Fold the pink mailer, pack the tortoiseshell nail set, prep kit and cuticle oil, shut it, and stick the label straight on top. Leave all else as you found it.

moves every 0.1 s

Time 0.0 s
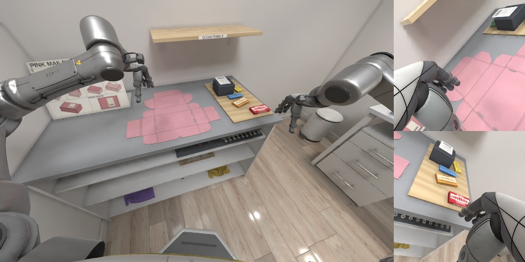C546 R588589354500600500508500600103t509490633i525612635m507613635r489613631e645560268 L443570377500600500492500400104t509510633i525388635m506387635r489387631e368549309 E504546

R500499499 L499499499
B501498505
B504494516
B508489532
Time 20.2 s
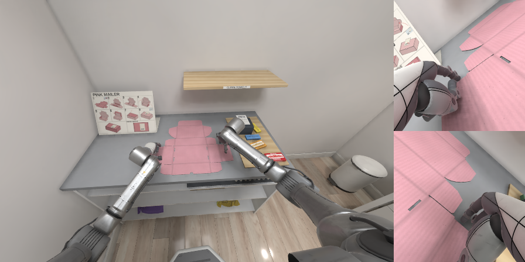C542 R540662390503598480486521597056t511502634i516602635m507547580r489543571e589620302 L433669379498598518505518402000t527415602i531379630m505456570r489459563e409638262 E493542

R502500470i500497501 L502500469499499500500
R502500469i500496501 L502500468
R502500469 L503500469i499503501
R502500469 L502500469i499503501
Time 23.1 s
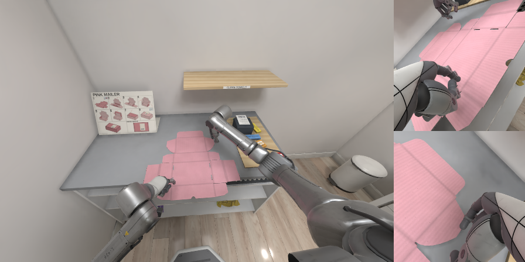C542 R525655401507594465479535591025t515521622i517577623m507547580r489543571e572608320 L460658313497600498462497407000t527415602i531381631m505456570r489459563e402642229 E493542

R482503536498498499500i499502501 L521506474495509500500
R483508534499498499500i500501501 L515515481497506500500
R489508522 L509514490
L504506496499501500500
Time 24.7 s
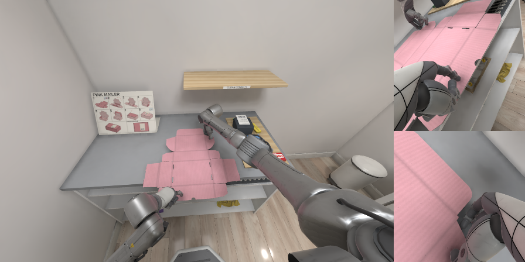C542 R519664414509592463478538590024t515523622i517579624m507547580r489543571e552597329 L467667304497600493453492412000t527415602i531381630m505456570r489459563e403642223 E493542

R500501496 L500502499
R501499490
R502499484
R503499480
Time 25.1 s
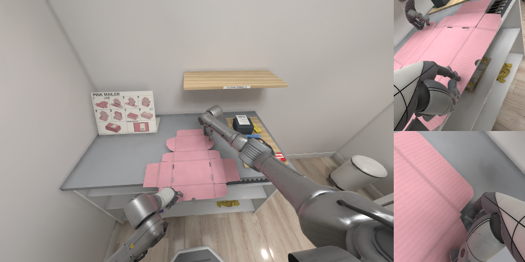C542 R519665411509593463478538590024t515523622i517579624m507547580r489543571e556601326 L467668305497600494453493412000t527415602i532381631m505456570r489459563e403642223 E493542

R502499483t500499500 L501498499i499502501
R501499490e508503497 L502490500
L505484503501499500500
L510484508503496500500
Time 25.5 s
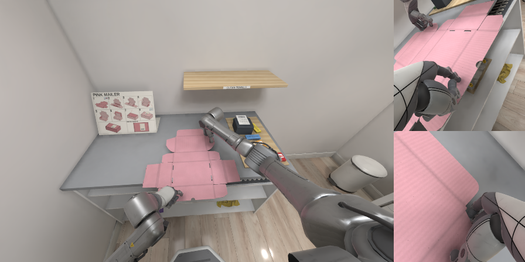C542 R519665407509593463478538590025t515522622i517580624m507547580r489543571e560604324 L467665305497600494454493412000t527415602i531382632m505456570r489459563e404643225 E493542

L516489513505492499500i500499499
L523497517508488498500
L527502520511486498500
L529505521512485498500e537508497
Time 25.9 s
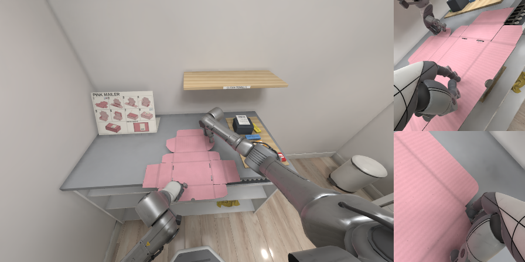C542 R519665407509592463478538590025t515522622i517579624m507547580r489543571e560604324 L475663311499600502465501406000t527415602i531382631m505456570r489459563e416646225 E493542

L529506522512484498500e528506507
L529506522512484498500e518503517
L529506524512485498500e513501525
L528506525512485498500e514500529
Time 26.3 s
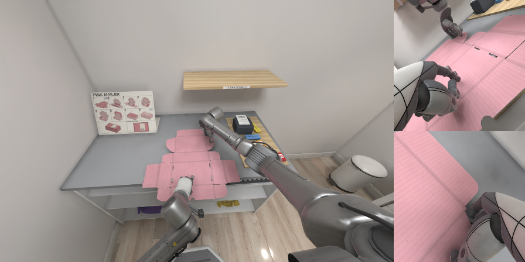C542 R519665407509592463478538590025t515522622i517579624m507547580r489543571e560604324 L488665323499598520490519402000t527415602i531382631m505456570r489459563e425648231 E493542

L527508524511486498500e521501523
L523513520509489498500e523501515
L517516515506494499500e518500508
L508515507503498499500e508500504
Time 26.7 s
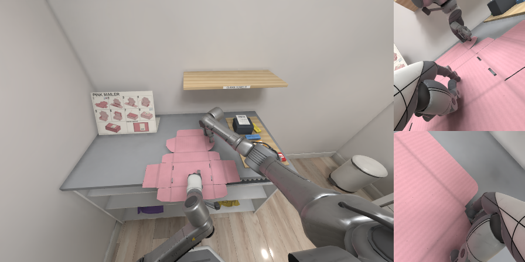C542 R519665407509592463478538590025t515522622i517579624m507547580r489543571e560604324 L497670332497595531506531405000t527415602i531381631m505456570r489459563e434648238 E493542

L502511501e501500501
hold
L499505499499500500500i501502501
Ri500498499
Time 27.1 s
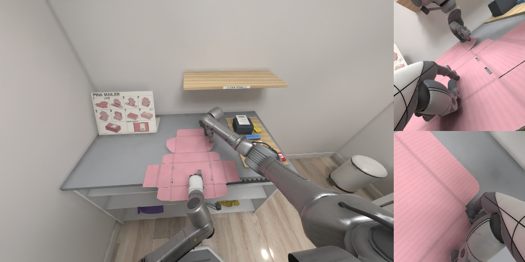C542 R519665407509592463478538590025t515522622i517580624m507547580r489543571e560604325 L499672333498594534507534406000t527415602i530378630m505456570r489459563e434648238 E493542

Li501504502
Li502505502
R500488496501500500500t500501500 Li502506503
R501471491504500501500
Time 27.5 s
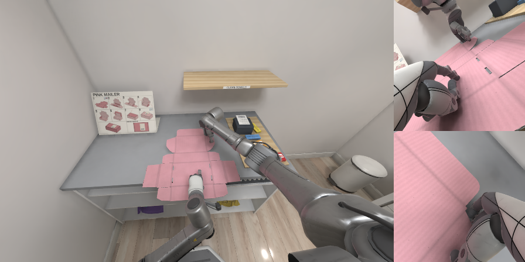C542 R519663407509593463478538590025t515522622i517579623m507547580r489543571e561604324 L499672333498594534507534406000t527415602i531379630m505456570r489459563e434648237 E493542

R502459486506500502500 Li501507503
R502456482507500502500i500498500 Li501506502
R502458478509498503500 Li501507502
R502461474511497503500i500497500 Li501506502
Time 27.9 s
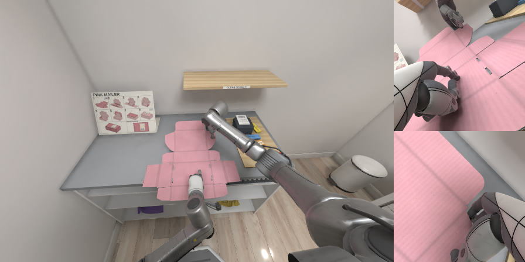C542 R519647401507596474476526593024t515523622i517580624m507547580r489543571e573609319 L499672333498594534507534406000t527415602i531379630m505456570r489459563e434648237 E493542

R504465471511494504500 Li501507503
R505469469511489504500 Li501508503
R506475470509485504500i500497499
R506481472507483504500
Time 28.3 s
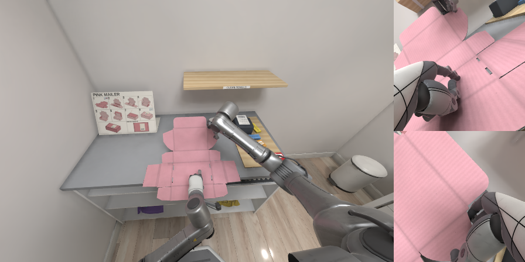C542 R521634390504600492462509592024t515523622i517579624m507547580r489543571e586613311 L499672333498594534507534406000t527415602i531379630m505456570r489459563e434648238 E493542

R505485476505482504500e529498487 Li501509503
R505488478504481503500i500497499e527495489 Li500509503
R505491481502480502500 Li500510503
R505493483501480501500
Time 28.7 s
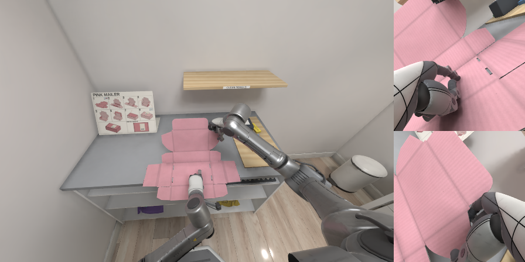C542 R523629381501600499439501579024t515523622i517579623m507547580r489543571e597612305 L498672333498594534507534406000t527415602i531380630m505456570r489459563e434648238 E493542

R504494484500480501500 Li500510503
R504495485500480501500
R503496486499480500500 Li500511503
R503497486499480499500 Li500511504
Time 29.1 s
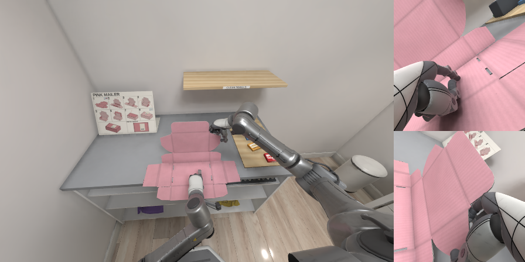C542 R525627375500600500419500558023t515523622i517578623m507547580r489543571e604608304 L498672333498594534507534406000t527415602i531380630m505456570r489459563e434648238 E493542

R502497487499480499500
R502498487499480500500
R502499488499481500500i500499500 Li500511504
R501501489500481499500 Li500512504
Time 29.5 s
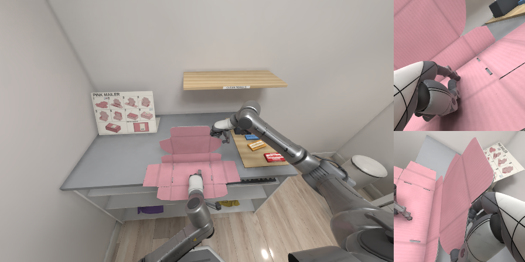C542 R526627370501600499406501533023t515523622i517578623m507547580r489543571e608604305 L498672333498594534507534406000t527415602i531380631m505456570r489459563e434648238 E493542

R500502489500480498500
R500503488499480498500i500500501
R498505488499480498500
R497510486499481497500 Li500513504
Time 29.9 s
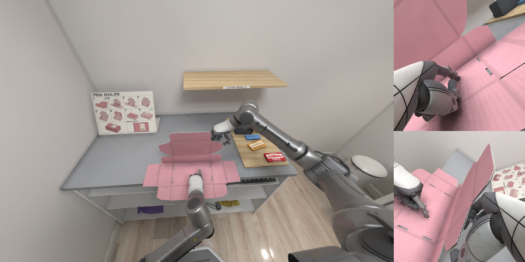C542 R526628365503600500400503505023t515523622i517577624m507547580r489543571e608601307 L498672333498594534507535406000t527415602i531380631m505456570r489459563e434648238 E493542

R494519484500483497500i500501500
R491529482500487496500
R489538484500492497500
R488542488500496498500i500502500e488522491
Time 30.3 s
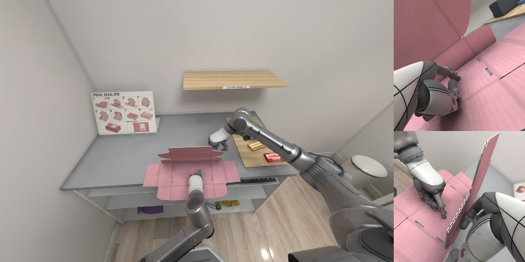C542 R524639359508600501401508486023t515523622i517578623m507547580r489543571e605604307 L498672333498594535507535406000t527415602i531381631m505456570r489459563e434648238 E493542

R490545493500500499500 Li499513504
R491545498500504499500
R494535501500505500500 Li499514504
R496517501501503500500
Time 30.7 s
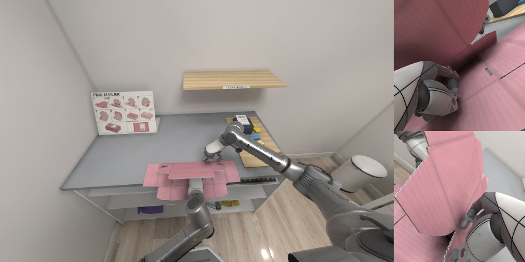C542 R520655358509600500401509488023t515523622i517578623m507547580r489543571e601612303 L498672333498594535507535406000t527415602i531381631m505456570r489459563e434648238 E493542

hold
R500503498i499504502
hold
R501499509500500500500i499505503
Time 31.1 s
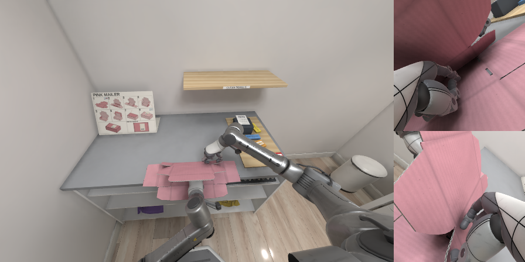C542 R520657358508600501401508490022t515523622i517577622m507547580r489543571e601612302 L499672334498594535507535406000t527415602i531381631m505456570r489459563e434648238 E493542

R502493526500500501500
R511490536499502502500i499504502
R524492533499503502500
R539497525499505503500
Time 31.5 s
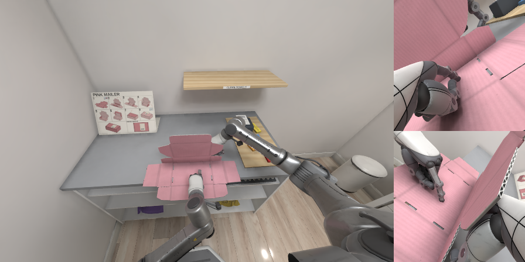C542 R525655370506600499401506491025t515523622i516582625m507547580r489543571e600608307 L499672333498594535507535406000t527415602i531381631m505456570r489459563e434648238 E493542

R549499516499507504500i500498499
R546500510498510504500i501497499
R535501507497513503500 Li499514504
R520502504496516503500
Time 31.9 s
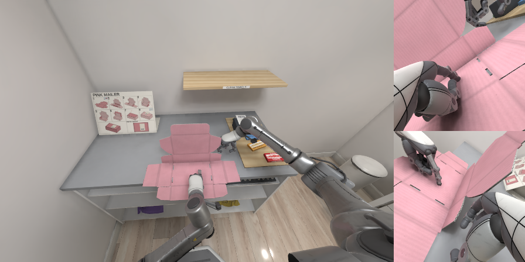C542 R542655375500600495400500505024t515523622i517580624m507547580r489543571e607606303 L498672333498594535507535406000t527415602i531381631m505456570r489459563e433648238 E493542

R509501501496518502500
R503501499496519502500
R501501499496519502500
R500502500496519502500
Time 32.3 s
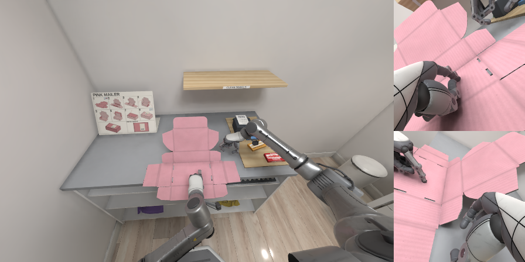C542 R545656376494599490405497531024t515523622i517579624m507547580r489543571e610609298 L498672333498594535507535406000t527415602i531381631m505456570r489459563e434648238 E493542

R499502499496519502500 Li500514504
R499501500496519502500 L494497499493504501500
R499501499496518502500 L490486499488509501500
R498501500496518502500 L486480500486514501500i499512503e481496521
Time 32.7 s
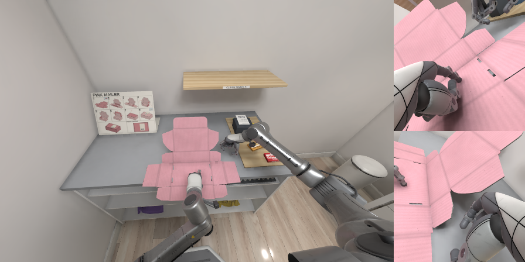C542 R545657376488598486417498555024t515523622i517579624m507547580r489543571e611612293 L497670333499596528502528404000t527415602i532388633m505456570r489459563e432648239 E493542

R497501499496519502500 L483481501486516502500i498508502e469492531
R497501499496519502500 L481486501488517502500i500494499e465489532
R497502498497519502500 L481489502489518502500i500489497
R495503498497519502500 L481491503490518502500i501489497
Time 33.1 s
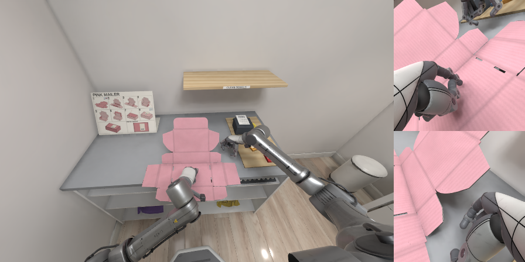C542 R544658375480597484435499576024t515523622i517579624m507547580r489543571e610617287 L490664333501599512478512403000t527415602i531389634m505456570r489459563e419644250 E493542

R493504497497519503500 L481492504492518502500i500493497
R491506496497518503500 L481495505493518502500
R488507494498518503500 L481496506494519501500
R486509494499519503500 L482497506496519500500i500499500
